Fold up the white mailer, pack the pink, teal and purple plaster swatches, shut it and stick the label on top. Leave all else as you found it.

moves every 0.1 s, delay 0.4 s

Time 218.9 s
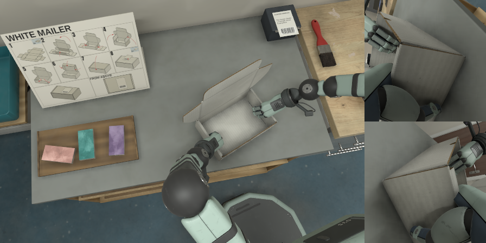C572 R570746339472593525418490444005t511530603i517547604m503548603r489550602e637649322 L521747308478593529415496448004t513470604i518453604m503453605r490454602e501638258

Ri500496498 Lt502472485i499516492
Lt501475488i501515493r500504498
Rr500499500 Lt502473486i502517492
Rt503512496 Lt502472486
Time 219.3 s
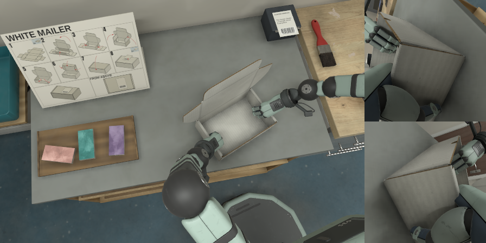C572 R570747339473593525418491444005t511530603i517547604m503548603r489549602e637650322 L521747308478593529414496448004t513470604i517453604m503453604r490454601e501638258

Lt502472485i499515492
Rr500498500
hold
Li503517492
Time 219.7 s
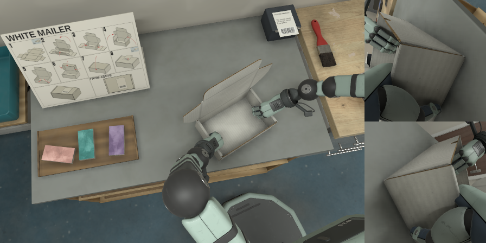C572 R570747339473593525418491444005t511529603i517547604m503548603r489548602e636650322 L521747308478593529414496448003t513470604i519453604m502453604r490454601e501638258

Rr500498499
Rt504520492i499492497m500497499r501496499 Lt502473486i502516492
Rt505526488i499489495m501495498r501496498 Lt502474487i502516492
Rt504520492i500492497m500497499r501497499 Lt501475487i500515493m501507496
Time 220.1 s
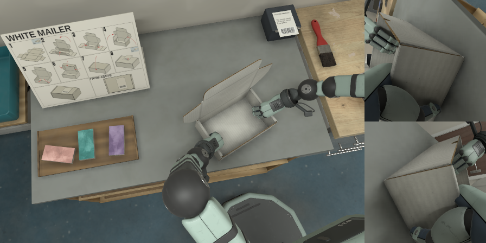C572 R570747339473593525418491444005t511529603i517547604m503548603r489548602e636650322 L521747308478593529414496448003t512469603i514453603m502453604r489454601e501638258

Rt503515495i500495498m500499500 Li499514494
Rt502508498i500497499r500499500 Lt501475488i501515493
Rt500501500i499500500m500500499r499500500
Rt500500499m500501500r500501500 Li497513494m501507497
Rt500500499i500501500m500501500 Li494510495
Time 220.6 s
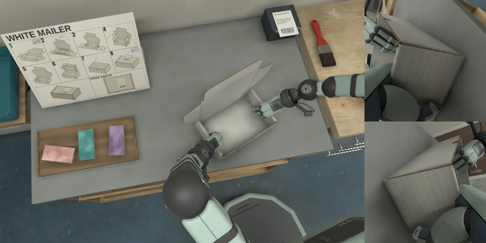C572 R570747339473593525418491444004t511530603i517546604m504547603r490547602e636650322 L521747308478593529414496448003t513469603i515453604m502453604r489454601e501638258

R505518502t500500499i500501500m500501500r500502500
Rm500501500r500501500 Li497513494
Rt501500500i500503500m500503500r500502500 Lt500476488i499514493
R505519503t501500500r500502500
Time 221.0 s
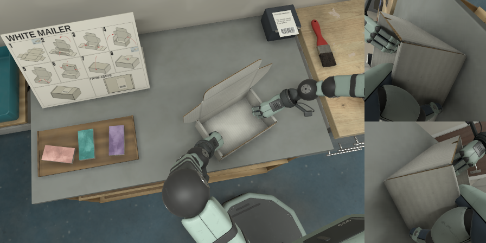C572 R570747339473593524418491444007t511528604i516547604m503548603r489548602e636650322 L521747309478593529415496448003t514470604i522454604m503454604r490454601e501638258

R506520503i500502500
hold
R505517502502500499500t501502500i500499500m500499500r500499500
R503512501504500496500r500499500
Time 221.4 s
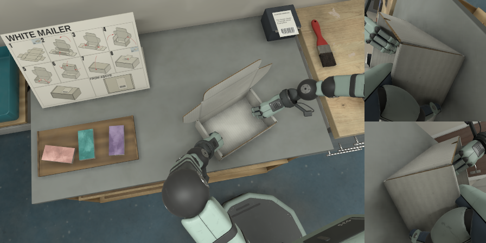C572 R570747339473593524418490444010t510526603i517548604m503549603r490549602e636651322 L521747308478593529414496448003t513469603i518453604m503453604r489454601e501638258

R501507500506500494500t502500501i501504501m500503502r500501500e492493498
R499502499506500493500t502504499i501501500m500502501r500499500e491490497 Lt499483493i497510496m501505498r501503499
R499499498505499495500t502512497i501496499m500499500r500501500 Lt498484494i497509497
Rt503521492i500489497m500494498r500498500 Lt499482493i498510496
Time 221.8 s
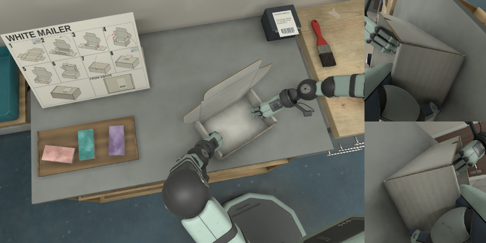C572 R570748339474593524418491444012t511526603i517550604m503551603r490551602e636650322 L521747308478593529415496448003t513469603i520453604m503453604r489454601e501638258

Rt503526488i499486495m501492497r500498500 Lt499483493i499509496r500502499
Rt502521491i499491496m501496498
R500499498t502521491i500489496m500496499r500497500 Lt500479491i500510495m500505497r500502499
Rt503522490 Lt501477490i500512495m500506497
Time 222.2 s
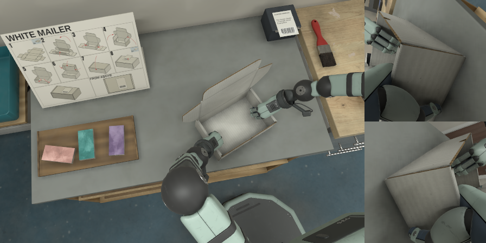C572 R570748340483594531418504443010t513528603i517550604m503552604r490550602e632645320 L521748309478593529414496448004t513470604i518453604m503453605r490454601e501638257

Rt503524488i500487495 Lt502474487i500513494m501507496r501503499
Rt503526487i498486494m500494498r500498500
Rt503527487i498485494r501495498
hold
